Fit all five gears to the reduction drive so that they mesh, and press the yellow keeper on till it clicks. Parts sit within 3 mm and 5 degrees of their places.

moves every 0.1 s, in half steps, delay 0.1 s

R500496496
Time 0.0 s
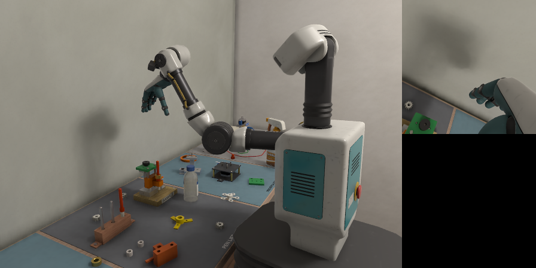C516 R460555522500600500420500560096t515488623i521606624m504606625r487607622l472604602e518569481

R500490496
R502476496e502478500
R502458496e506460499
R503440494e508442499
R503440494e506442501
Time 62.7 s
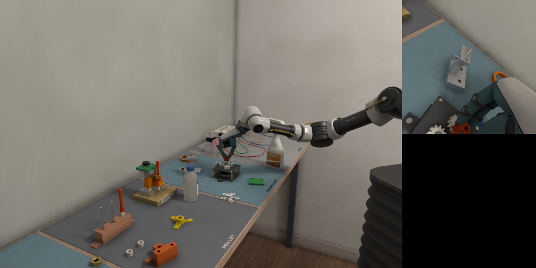C516 R532618577496600499409497541007t515534624i524556625m507556625r490542559l479541554e635591566

R502516498
R502516500
R502518498
R502516498
R502512498
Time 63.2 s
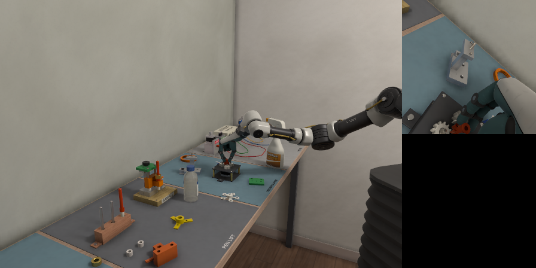C516 R532623577496600501409496542007t515534624i524556625m507556625r490542559l479541554e636593565

R502504498
hold
hold
Rt501503499i499498499
Rt500501500i500499500m500499500
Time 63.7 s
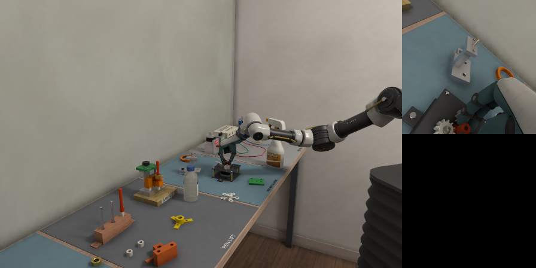C516 R532625577496600501409496542007t515534624i524556625m507556625r490542559l479541554e636594564

Rt500499500i500501500m500501500
Rt500497500i500503500m500503500
Rt500495500i500505500m500506500
Rt500494500i500508500m500509500r500499503l500500502
Rt500498500i500505500m500506500r500499505l500500503
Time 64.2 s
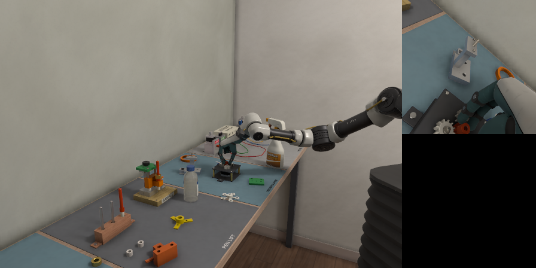C516 R532625577496600501409496542013t515531624i524559626m507559625r490542559l479541554e636594564

hold
Ri499500500r500499503
Rr500500502l500500502
R502492498r500500502
R502468500500504500500r500500501
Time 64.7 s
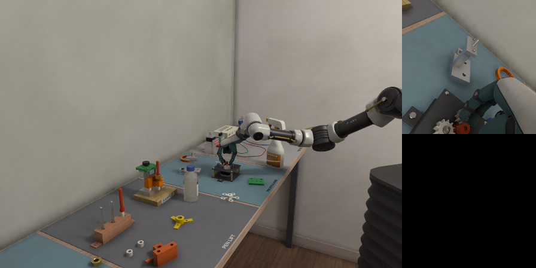C516 R532625577496600501409496542021t515529624i524564626m507564625r490541565l478541558e636594564

R502444504500510500500l500499501
R504440518500524500500
R507456535498534498500
R508474549498542498500
R508484553498542498500l501499501
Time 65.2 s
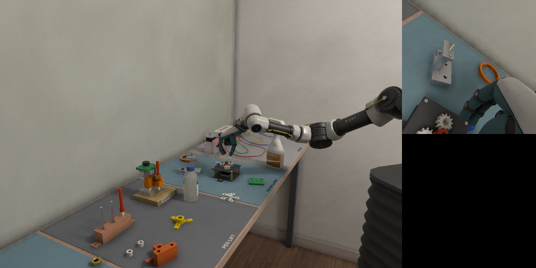C516 R533615584497600501420497560021t515529624i523564626m507565625r490541566l478540559e632590564

R508492553500542498500
R509492555500542498500
R509494555500542498500
R509494555500544498500
R509496553500544498500
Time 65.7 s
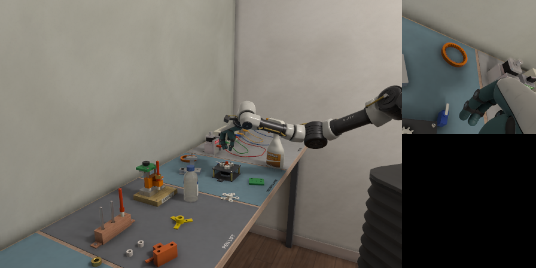C516 R534614598499600500447499585021t515529624i523564626m507565625r490541566l479539560e625589559

R508496551500540498500
R507496533500526498500
R505496512
hold
hold
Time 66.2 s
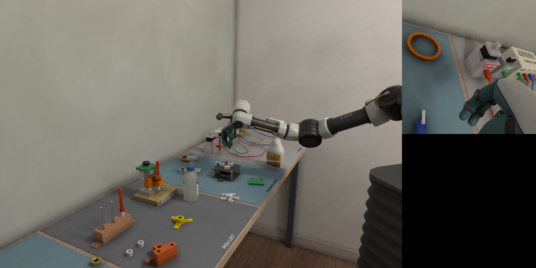C516 R535614605500600500463500593021t515529624i523564626m507565625r490541566l479539560e619586556

hold
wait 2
B504494500
B512485501
B521473503
B528463504
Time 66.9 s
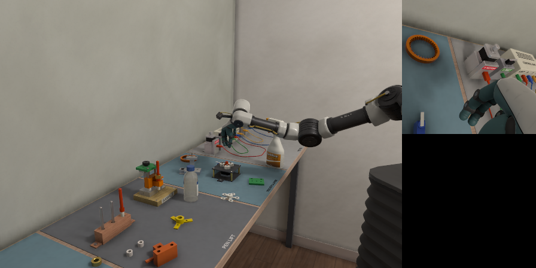C516 R534613606500600501463499593021t515529624i523564626m507565625r490541566l479539560e617586557

B534455504
B538450504
B540448505
B540448505
B538451505
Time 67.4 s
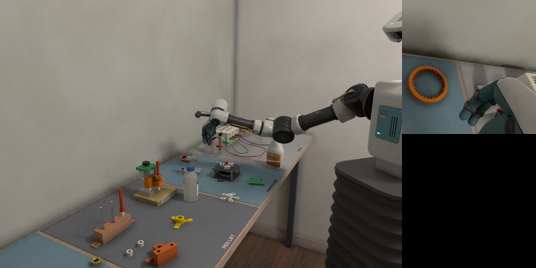C516 R507614621500600500462500592021t515529624i523564626m507565625r490541566l479539560e592586572

B532458504
B526465504
B518476502
B510487501
hold
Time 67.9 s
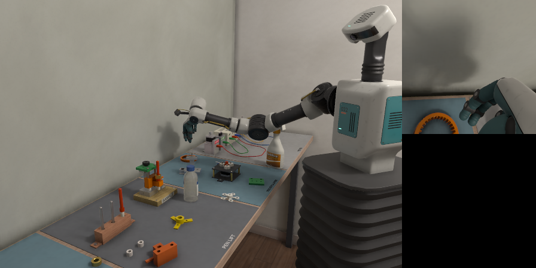C516 R484615633501600500460500592021t515529624i523564626m507565625r490541566l479539560e571586587

hold
hold
hold
hold
R498502502
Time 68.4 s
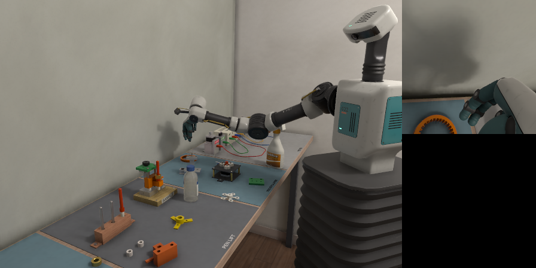C516 R484614633500600500460500592021t515529624i523564626m507565625r490541566l479539560e569586586

hold
hold
hold
hold
R504500498t500499500i500502500m500501500
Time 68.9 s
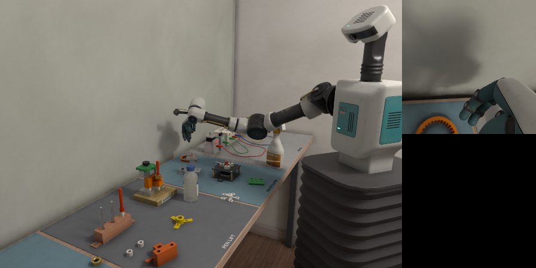C516 R483614633500600500460500592021t515529624i523564626m507565625r490541566l479539560e569586587

R506522501t500487500i500514500m500513500
R508548503t500475500i500524500m500525500
R510566503t500466500i500533500m500534500
R506568501t501473500i500527499m500529500
R504560496t500483498
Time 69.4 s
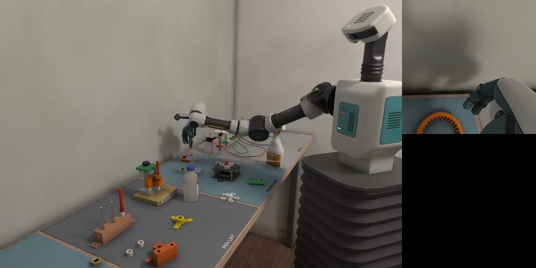C516 R484624634500600500461500592082t515499625i524596627m507595626r490541566l479539560e571589586

R504546496t500493498i500506498
R504524498
hold
hold
hold
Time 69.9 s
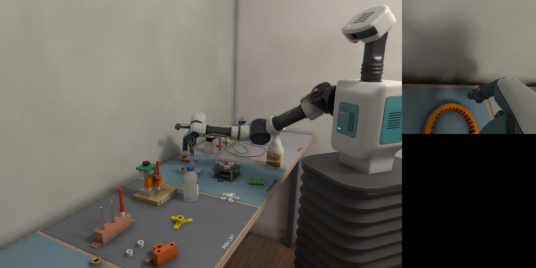C516 R484633634500600500460500592096t515488623i523602625m507606626r490541566l479539560e572591585

hold
hold
R504496498
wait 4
R502512498
R502530498
R502538496
R504528498
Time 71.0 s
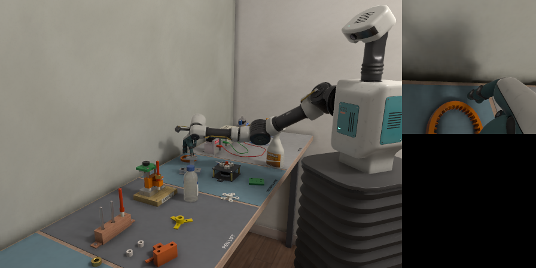C516 R484637634500600500461500592096t515488623i523602625m507606626r490541566l479539560e571592584

R504514498500502502500
hold
hold
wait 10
Rt500510502i500497500m500495500
Ri500497500
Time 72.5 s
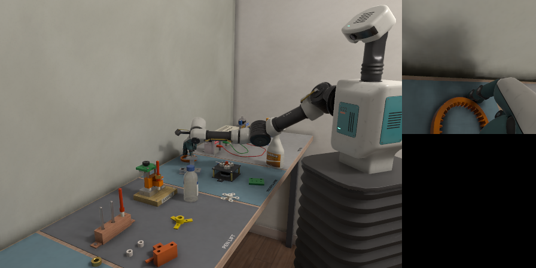C516 R484640634500600500461500592096t515488623i523602625m507606626r490541566l479539560e571593582

Rt500508501
Rt500501500i501505498m500496499
Rm500496500
Rm500495500
Rm500495500
Ri500504499m500495500
Rt500507501i500503499m500499500
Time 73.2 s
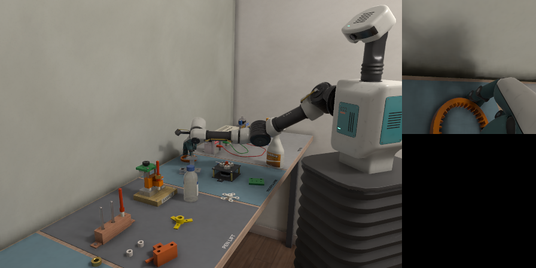C516 R484640634500600500461500592091t515493624i524600626m507597625r490541566l479539560e571593582

Rt500513502i500499500m500497500r500500498l500500498
Rt500518502i500495501m500494500r500500497
Rt500515502i500495501m500491500l501500497
Rt500515501i499495501m500488500r500500497
Rr500500497l501501497
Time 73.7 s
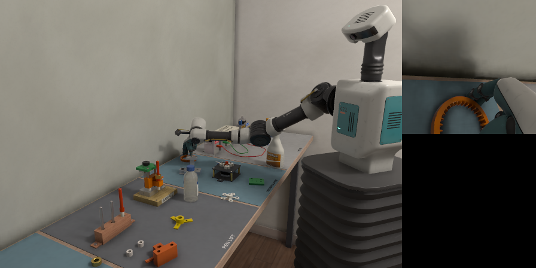C516 R484640634500600500461500592087t515497625i524600626m507598625r491540563l479539557e571593582

hold
Rt499514501r499500497l500500498
Rl500500498
Ri500496501r500501497l500500498
R504482498
R504462498r500501498l500501498
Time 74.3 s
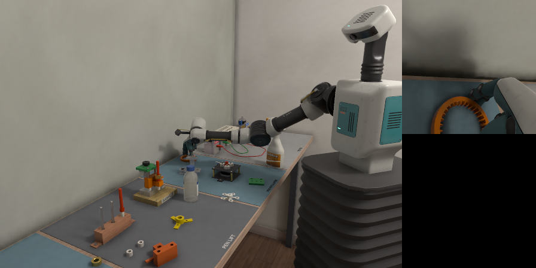C516 R484640634500600500461500592087t515497624i524599626m507598625r490541558l479540553e571593582

R502436498500492500500
R502418496500482500500
R501408490500472500500r499501499l500501499
R498406482500470500500
R493420467500470500500
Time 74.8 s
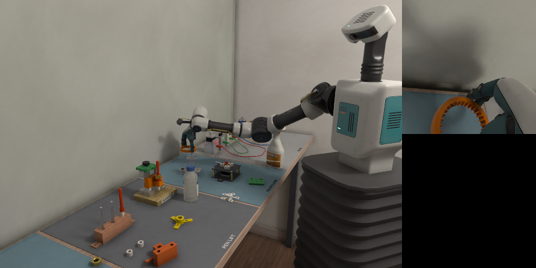C516 R484622632500600500448500585087t515497624i524599626m507598625r490542556l478541551e575589590

R486440455500474500500
R489468459500482500500
R494484477
hold
hold
